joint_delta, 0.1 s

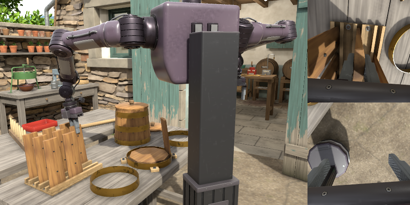R joints 115 82 -129 101 -76 1 -69, 404 -456 323, 0 1 -100, -5 -100 -1, 110. L joints 83 54 -119 64 -59 19 -127, 490 429 199, -8 -13 -99, -77 -62 15, 16. Torso joints 921. Base. Camera -846 451 594, 93 -31 -19, -32 -95 -1

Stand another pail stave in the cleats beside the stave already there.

L503501500501495502499484 B500500500
